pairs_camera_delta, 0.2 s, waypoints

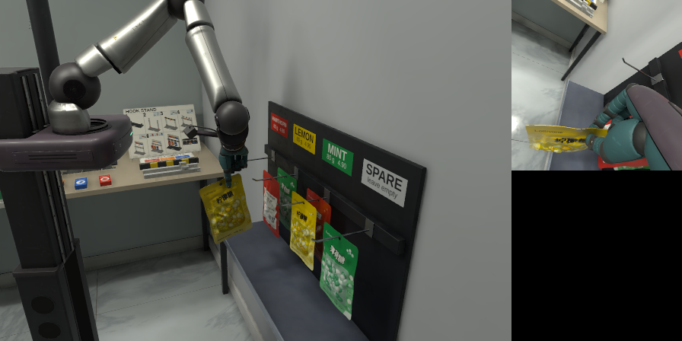R -76 32 1018, 0 93 36, -7 -36 93, 0, tips 15 40 124, 17 55 126, 6 44 70, -10 41 62, -22 40 56. Camera 1522, 0 -93 -36

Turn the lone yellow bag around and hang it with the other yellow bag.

position x=+14 y=+9 z=-23 rotation rx=+0.0 ry=+11.6 rz=+4.5 grip=+1 thumb thumb_x=+1 thumb_y=+3 thumb_z=-1 index index_x=+0 index_y=-4 index_z=-1 middle middle_x=+0 middle_y=+0 middle_z=+0 ring ring_x=+0 ring_y=+0 ring_z=+0 little little_x=+0 little_y=-1 little_z=+0
